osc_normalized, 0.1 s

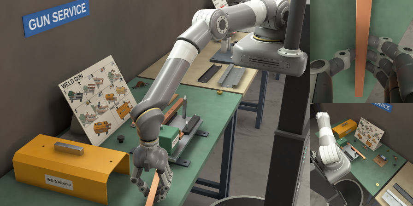R 217 691 41, -6 -2 -100, -94 -33 6, 16, tips 0 -22 175, 30 18 178, 0 18 178, -30 18 178. Base. Camera -301 1595 851, 45 -79 -42, -87 -49 0

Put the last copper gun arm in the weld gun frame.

[-0.001, 0.000, 0.014, 0.000, 0.000, 0.000, 0.98, 0.000, 0.000, 0.000, 0.000, 0.000, 0.000, 0.000, 0.000, 0.000, 0.000, 0.000, 0.000, 0.000, 0.000, 0.000]
